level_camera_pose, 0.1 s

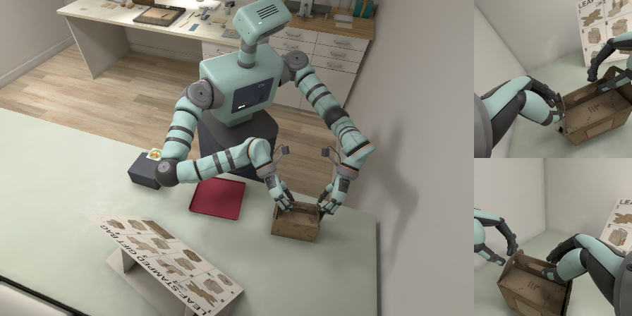R 188 710 426, 69 70 -19, -17 -10 -98, 14, tips 12 26 104, 17 52 105, 4 53 105. L 280 708 420, -37 93 3, 8 0 100, 16, tips 13 -25 104, 18 -55 106, 3 -54 105. Base. Camera 872, 2 76 65, 100 -2 0
R547678356569570481483490402014t500500500i500500500m500500500 L570677355463593503508500600016t500500500i500500500m500500500 B500500500

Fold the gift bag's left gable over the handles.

R546675357568570479481490402014t501500500m499500500 Lt500501501i500501500
